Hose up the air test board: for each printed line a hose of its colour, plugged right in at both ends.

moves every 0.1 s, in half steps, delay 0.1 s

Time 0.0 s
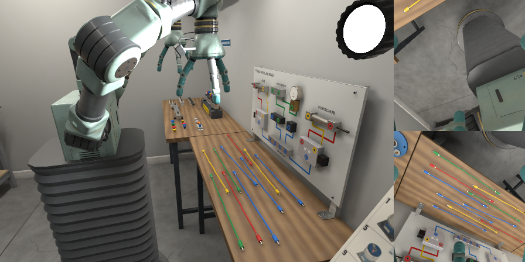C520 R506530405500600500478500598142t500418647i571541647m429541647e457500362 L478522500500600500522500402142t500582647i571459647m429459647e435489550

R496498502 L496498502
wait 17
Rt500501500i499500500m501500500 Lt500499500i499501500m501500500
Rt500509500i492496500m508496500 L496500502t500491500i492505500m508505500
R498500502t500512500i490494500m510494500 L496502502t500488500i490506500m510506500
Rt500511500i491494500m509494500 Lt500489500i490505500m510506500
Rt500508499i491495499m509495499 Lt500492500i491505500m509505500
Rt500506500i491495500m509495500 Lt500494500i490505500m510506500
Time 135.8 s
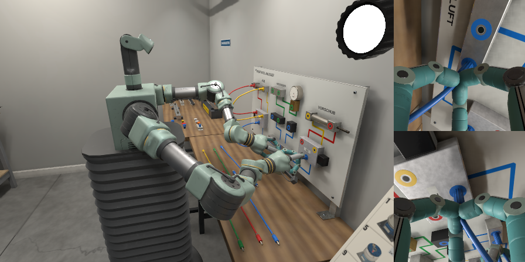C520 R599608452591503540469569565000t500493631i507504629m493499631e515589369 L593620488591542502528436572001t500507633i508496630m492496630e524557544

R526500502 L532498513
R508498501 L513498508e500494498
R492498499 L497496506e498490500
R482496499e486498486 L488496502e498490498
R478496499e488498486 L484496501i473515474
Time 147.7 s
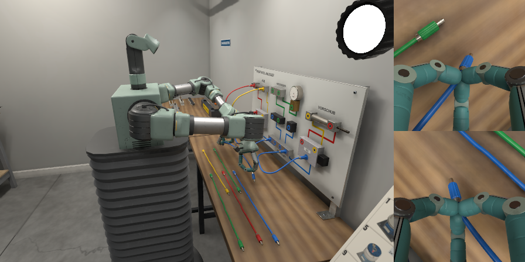C520 R559639479513588454476548585000t500491635i508502632m493502632e543569438 L536640564492588546485453587001t500510635i509499632m494500631e507556590

hold
Li472513472
hold
hold
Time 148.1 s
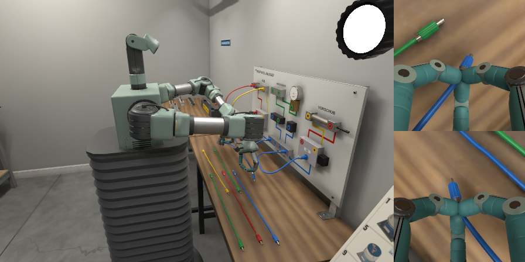C520 R559639479513588454476548585000t500491635i508502632m493502632e543569438 L536640564492588546485453587001t500510635i509499632m494500632e507556590

Lt500477478
R496496497502500498500 L494494499
R488490498505496493500 L482486497i471513472
R476484496508492487500 L466476495502500498500
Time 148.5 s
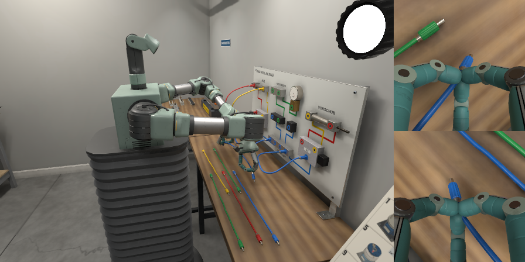C520 R559639479513588455476547585000t500491635i508502632m492502632e543569438 L536639564492588546485453587000t500510635i509499632m494499632e507556590

R460476498512486478500 L447460492503502496500m527512472
R448474498517480470500e502492464 L431448489505504493500e488458510
R443474505519476467500 L419440487506506491500i471513471e486452510
R442478511522476465500 L417438485506508489500m527513471
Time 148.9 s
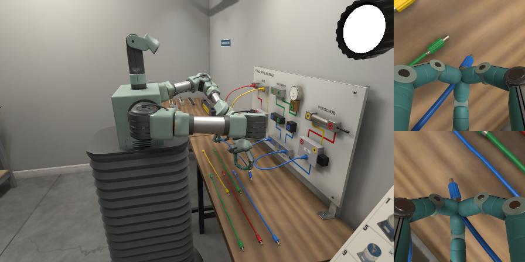C520 R554636479528588463474544586000t500491635i508502632m492502632e544566434 L528634563495588547485452587000t500510635i509499632m494499632e505551592

R442480523522476463500 L428432481506510487500
R442480533522478463500 L445426475506512487500
R442474548522480463500 L471416465508516487500
R443470556522482461500 L497408453512520488500
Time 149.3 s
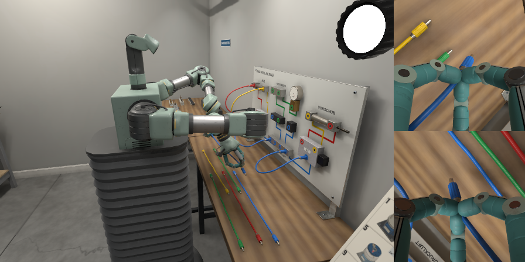C520 R545633483550584479471539588000t500491635i508502632m492502632e544565433 L518623559504586550486451586000t500510635i509499632m494499632e504541591

R444464562522484461500e491464598 L522404441516526490500
R449460565523486459500e483458609 L535404433519530493500
R460458562522486461500 L542414426522534499500
R475460559522484461500i473487473 L542424424524538502500e522448398
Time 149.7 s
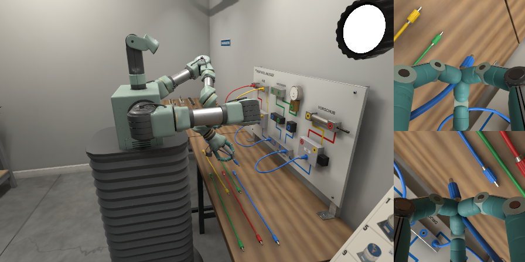C520 R537627494569573495471534590000t500491635i508502632m493502632e542558448 L522608551517581556496444583000t500510635i509499632m494499632e506526580

R496462550520482461500 L542438424525540506500e523464404
R518466541520478461500 L542450426525540506500e524478411
R539474533520476463500 L541462430525540506500
R553480525519474467500i473487472 L543468434524542504500
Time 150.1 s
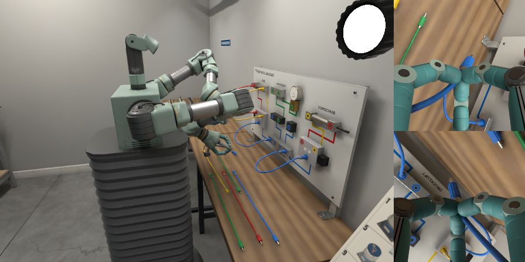C520 R538621503582556511468529590000t500491635i508502632m492502632e538552462 L529598539527574562515433573000t500510635i509499632m494499632e510518564

R562486516517474468500 L544474440524542502500
R567490511517476470500 L545478446523544498500
R566492508515478470500 L546480453521544495500
R564494508515478472500e511518441 L547482459520544491500e515526480
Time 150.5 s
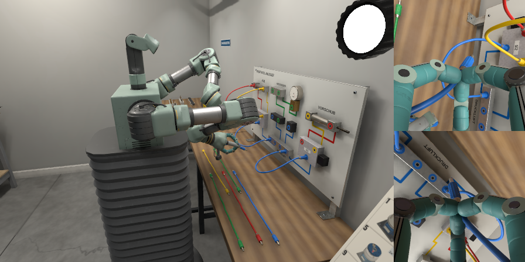C520 R548619506588539528461526588000t500491635i508502632m492502632e541559453 L538594530541566563532425558000t500510635i509499632m494499632e513517552

R559496509514480474500e508514449 L550482463518544489500e513524494
R555500509514482476500e507516453 L553484470518544487500e516538501
R554500506514484478500e505518458 L557486473517544484500e518546515
R552500506514486478500e504520462 L560488479517542482500e520558529
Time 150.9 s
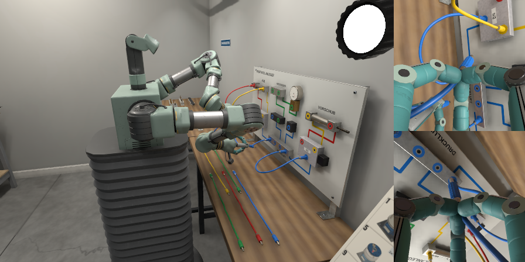C520 R558618508589523539455525586000t500491635i508502632m492502632e543562444 L547591524560556557540417540000t500510635i509499632m494499632e515520549

R550502506514486478500e501524466 L565488486517542480500e518562541
R550502506512488478500e501528470 L570492491516542478500e514566553
R553502508512488478500e500526474 L578494496516542478500
R556502507512490478500e499526478 L585498503515540480500
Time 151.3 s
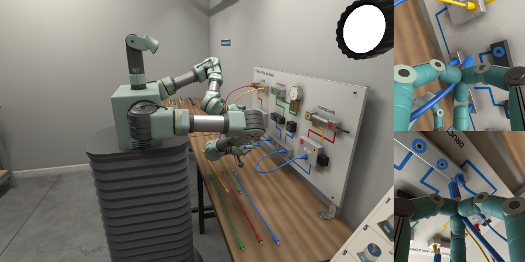C520 R567619510588509547452524584000t500491635i508502632m492502632e543566438 L559589521577544545538410523000t500510635i509499632m494499632e517528554

R556502507511492481500e497526479 L584498509515536482500e500612587
R551500508511492483500e497528481 L579498512513528484500e496592576
R541500507508494487500e496522487 L563498510510522487500e491564555
R530498503506496491500e498518489 L544498505e494548538
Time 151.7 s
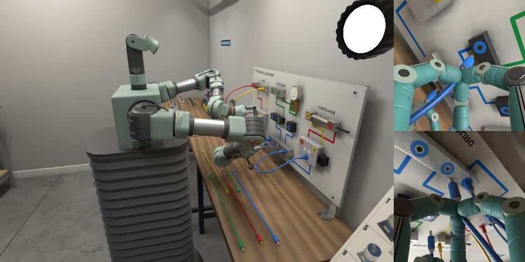C520 R577619511586497551451524584000t500491635i508502632m492502632e543571434 L573589523588534533533406508000t500510635i509499632m494499632e518544567

R516498501 L524496502503510494500
hold
R500496498500498498500 L502496500500502498500
hold
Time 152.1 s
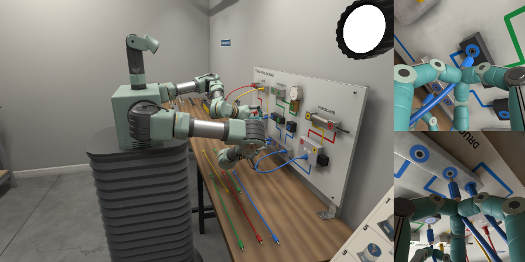C520 R580619512585494552450524584000t500491635i507502632m492502632e543574433 L578589523591531529531405505001t500509635i509499632m494500633e517549572

hold
R498498500
hold
L494498499
hold
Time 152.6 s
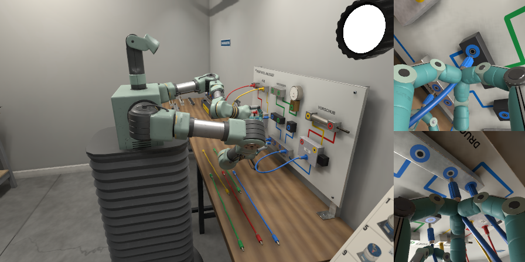C520 R580619512585493553450524583000t500491635i507502632m492502632e543573433 L578589523591531529531405505001t500509635i509499632m494500633e517550572

hold
hold
L496498501
R504500499 L501496506
R513502496e499508496 L506492511
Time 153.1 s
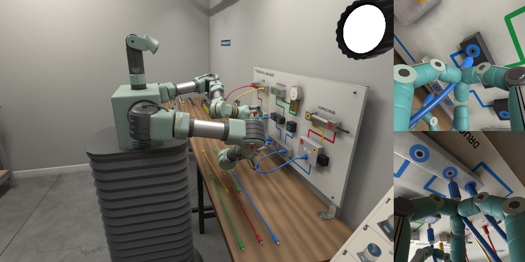C520 R580619512585493553450524583000t500491635i507502632m492502632e543573433 L578589523591531529531405505001t500509635i509499632m494500633e517550572

R514500498e499508494 L511492510
R514496502e498512489 L512496504
R509494506e499506494 L510500500
R509492506e499508496 L509502497
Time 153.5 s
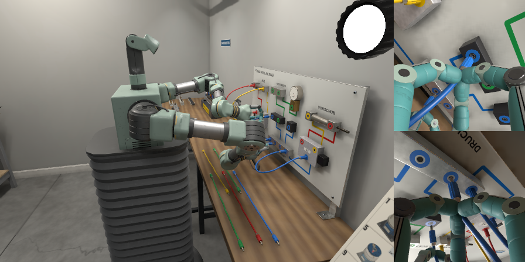C520 R582620512585493553450524583000t500491635i507502632m492502632e543575431 L579589525591531529531405505001t500509635i509499632m494500633e516549573

R508496503e499508496 L509500497500496500500
R510498502500500498500e497514491 L509498497500492498500
R512498500500498498500e497512491 L513498496500490498500
R516498499500498498500e497512491 L515498496500492498500
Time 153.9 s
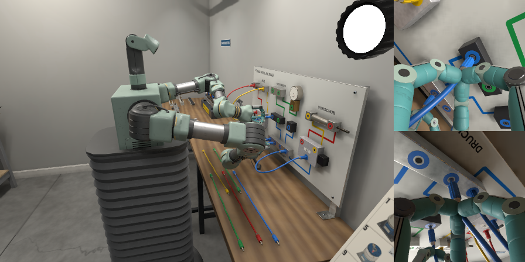C520 R583619513585493553450524583000t500491635i507502632m492502632e542576430 L581589525590531531531405505001t500509635i509499632m494499633e517550572

R516498499e499504494 L514500498500494498500
Re500502500 Li470513471
hold
hold
